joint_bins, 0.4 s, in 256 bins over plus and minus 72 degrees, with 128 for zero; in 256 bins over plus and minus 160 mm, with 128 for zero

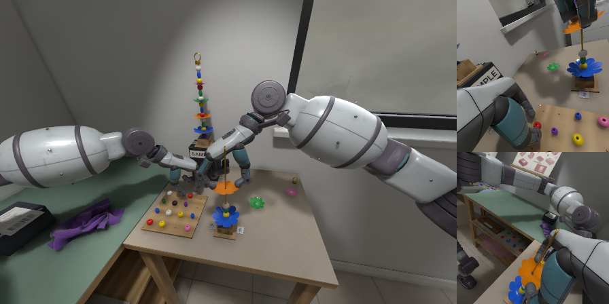R joints 115 28 -67 105 114 -83 -23, 572 77 978, -24 -6 -97, -26 96 0, 30, tips 23 24 138, 24 92 139, 9 56 79. L joints 120 69 -89 114 99 -52 -7, 670 240 847, -11 -9 -99, -65 76 0, 13, tips 21 -35 153, 23 -82 155, 9 -55 93. Torso joints 295. Base. Head 10 30. Camera 263 16 1269, 85 15 -50, 17 -99 0

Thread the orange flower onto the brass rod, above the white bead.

123 129 124 129 124 132 125 32 127 127 129 128 129 129 128 128 128 128 128 128 128 128 128 128 28 128 128 128 128 128 128 128 128 128 128 128 128 128 128 128
